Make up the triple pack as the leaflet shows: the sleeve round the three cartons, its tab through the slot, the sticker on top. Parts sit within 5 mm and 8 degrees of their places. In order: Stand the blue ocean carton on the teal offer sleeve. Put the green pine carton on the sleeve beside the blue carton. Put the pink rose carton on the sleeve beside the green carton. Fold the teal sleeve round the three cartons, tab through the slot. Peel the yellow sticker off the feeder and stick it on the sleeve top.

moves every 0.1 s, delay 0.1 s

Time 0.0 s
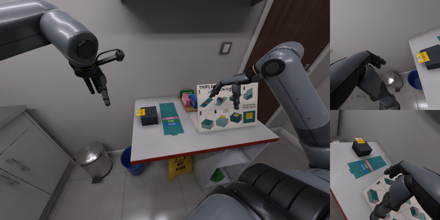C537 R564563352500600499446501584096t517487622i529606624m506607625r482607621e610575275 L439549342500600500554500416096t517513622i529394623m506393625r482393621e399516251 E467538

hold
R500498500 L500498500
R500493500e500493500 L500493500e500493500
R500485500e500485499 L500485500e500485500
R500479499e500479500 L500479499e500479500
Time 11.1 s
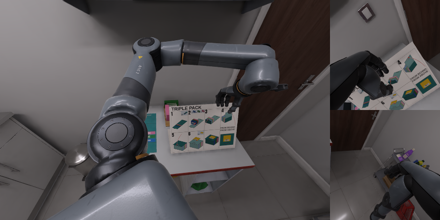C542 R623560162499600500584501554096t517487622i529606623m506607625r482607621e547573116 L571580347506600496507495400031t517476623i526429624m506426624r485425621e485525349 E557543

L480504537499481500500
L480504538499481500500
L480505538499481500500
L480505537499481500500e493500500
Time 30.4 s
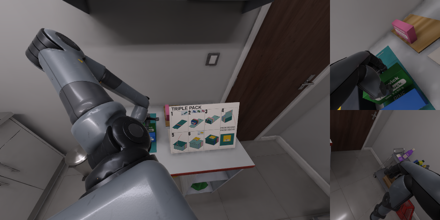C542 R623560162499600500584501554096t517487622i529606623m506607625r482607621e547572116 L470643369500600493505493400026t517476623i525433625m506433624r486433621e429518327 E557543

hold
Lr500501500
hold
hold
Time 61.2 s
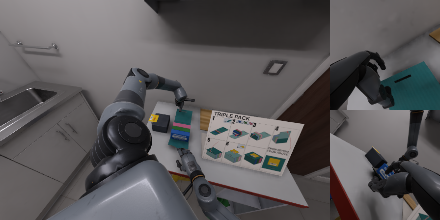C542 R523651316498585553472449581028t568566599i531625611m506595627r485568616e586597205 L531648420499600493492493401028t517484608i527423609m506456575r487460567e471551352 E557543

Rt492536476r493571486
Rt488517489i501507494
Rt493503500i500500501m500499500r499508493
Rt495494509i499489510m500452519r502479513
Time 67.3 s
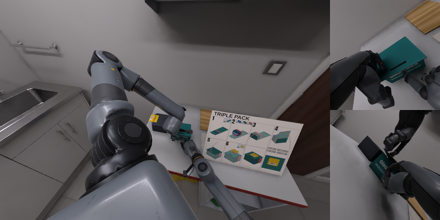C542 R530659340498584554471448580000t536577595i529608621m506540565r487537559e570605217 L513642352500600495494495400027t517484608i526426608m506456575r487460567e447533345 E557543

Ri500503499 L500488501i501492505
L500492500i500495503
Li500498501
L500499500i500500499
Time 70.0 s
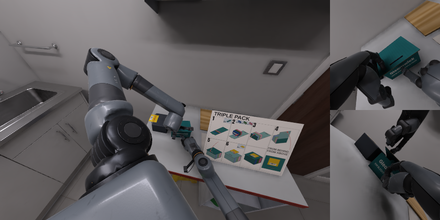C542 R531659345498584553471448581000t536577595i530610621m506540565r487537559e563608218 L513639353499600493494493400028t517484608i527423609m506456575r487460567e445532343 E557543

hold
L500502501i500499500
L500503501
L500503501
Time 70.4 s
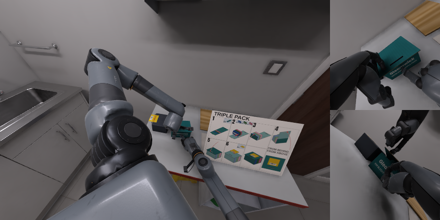C542 R531659345498584553471448581000t536577595i530610621m506540565r487537559e563608218 L513640353499600493494493400028t517484608i527423609m506456575r487460567e445532344 E557543

L500502501
hold
hold
L500501500
L500502500
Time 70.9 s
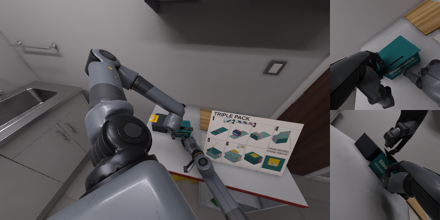C542 R531659345498584553471448581000t536577595i530610621m506540565r487537559e563608218 L513640353499600493494493400028t517484608i527423609m506456575r487460567e446532344 E557543

L500503500
L500504501
L500504501i500501500
hold
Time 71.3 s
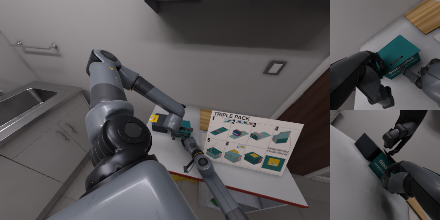C542 R531659345498584553471448581000t536577595i530610621m506540565r487537559e563608218 L513641353499600493494493400028t517484608i527423609m506456575r487460567e446533344 E557543

hold
L500501499
Ri500501499
Li500499500
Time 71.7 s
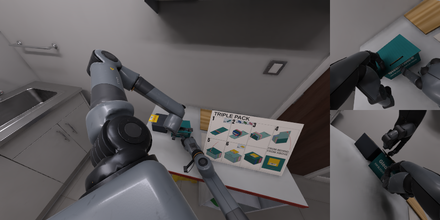C542 R531659345498584553471448581000t536577595i530610621m506540565r487537559e563608218 L513642353499600493494493400028t517484608i527423609m506456575r487460567e447533344 E557543

hold
L500501500
Ri500501500 L500503500
Ri500500501 L500505501
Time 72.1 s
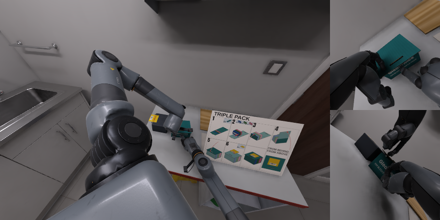C542 R531659345498584553471448581000t536577595i530610620m506540565r487537559e563608218 L513642353499600493494493400028t517484608i527423609m506456575r487460567e447533345 E557543

Ri500501500 L500507501
L500509500
L499510500
L499510499
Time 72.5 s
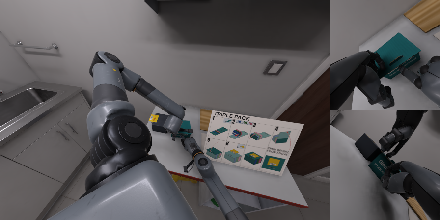C542 R531659345498584553471448581000t536577595i530610621m506540565r487537559e563608218 L513644354500600494494494400027t517484608i527424607m506456575r487460567e448535345 E557543

L499510499
Ri500499500 L499505499i500497504
L499499500i500496505
L500492502i500497505
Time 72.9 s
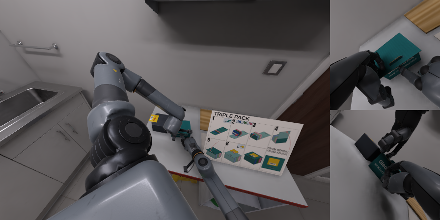C542 R531659345498584554471448581000t536577595i530610620m506540565r487537559e563608219 L513645354500600495494495400027t517484608i527425606m506456575r487460567e448535346 E557543

L500485503i500496504
L500483503i500499501
L500487501i500501499
L500493501i500502498
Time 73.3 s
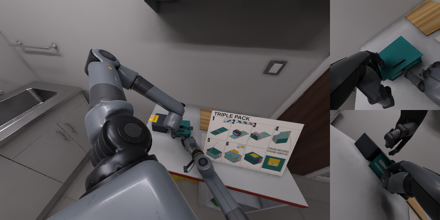C542 R531659345498584553471448581000t536577595i529609620m506540565r487537559e563607218 L513640355499600493494493400029t517484608i527421611m506456575r487460567e445532343 E557543

hold
hold
hold
R499498497e512494501 L500495499
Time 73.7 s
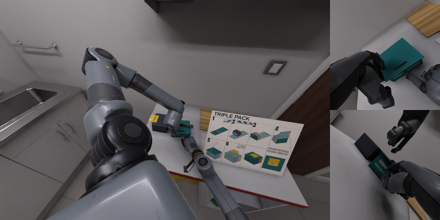C542 R531659345498585553471448581000t536577595i529609620m506540565r487537559e563607218 L513638355499600493494493400028t517484608i527423609m506456575r487460567e444531343 E557543

R499496491e527484503 L501489498
R500493482e538476501 L501483493
R501491475501500500500e538476495 L501480489
R502488471 L500484488
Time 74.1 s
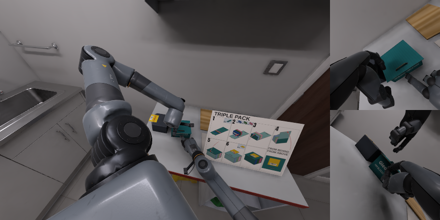C542 R531657340498584553471448581000t536577595i529610620m506540565r487537559e573601218 L513633354500600493494493400028t517484608i527423609m506456575r487460567e442529341 E557543

R502485471 L500489489
R501487478 L500495493
R501490487 L500499498
R501494495
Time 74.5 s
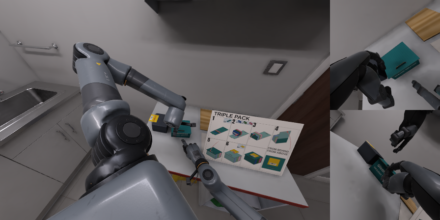C542 R532652329498584554471448580000t536577595i529610620m506540565r487537559e585594214 L513628350499600493494493400028t517484608i527423609m506456575r487460567e440527340 E557543

hold
R500500500
hold
B500500499
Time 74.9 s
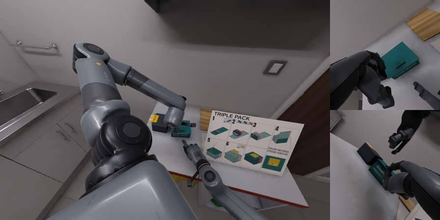C542 R532650327498584554471448580000t536577595i529610620m506540565r487537559e587592213 L513628349499600493494493400028t517484608i527423609m506456575r487460567e440527339 E557543

B497500490
B493500474
R501499499 B488500455
R501499498 L501499498 B485501441
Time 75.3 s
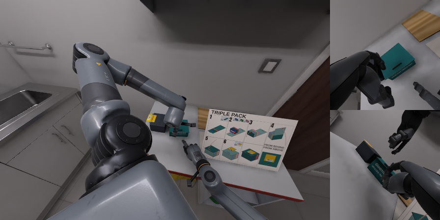C542 R532650327498584554471448581000t536577595i529610620m506540565r487537559e588592214 L513629349499600493494493400028t517484608i527423609m506456575r487460567e439527338 E557543

R501499498500500500500 B483501435
B483501436
L500500500 B485501445
B488501457
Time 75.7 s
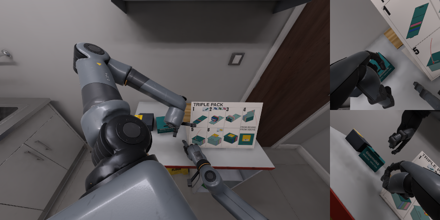C542 R532650327498584554471448580000t536577595i529610620m506540565r487537559e588592216 L513628350499600493494493400028t517484608i527423609m506456575r487460567e438527339 E557543

L499500501 B493500474
hold
R499500501 L499500501
hold
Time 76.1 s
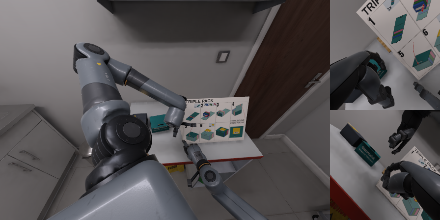C542 R532650327498584554471448580000t536577595i529610620m506540565r487537559e587592213 L513628350499600493494493400028t517484608i527423609m506456575r487460567e441527340 E557543

hold
R500500499
L500500499
hold
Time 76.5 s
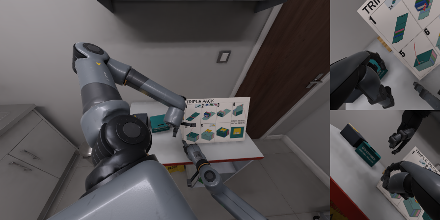C542 R532650327498584553471448581000t536577595i529610620m506540565r487537559e587592213 L513628349499600493494493400028t517484608i527423609m506456575r487460567e440527339 E557543

hold
hold
hold
hold
Lt500502504i500495506m500500506
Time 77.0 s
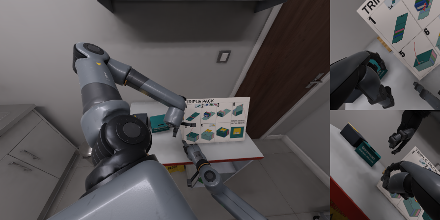C542 R532650327498585553471448581000t536577595i529610620m506540565r487537559e587592213 L513629349499600493494493400028t517484608i527423609m506456575r487460567e440527339 E557543

Lt499510512i501485514m500495524
Lt500520514i502475512m500471543
Lt500524509i502477506m500448540
Li501490501m500449522
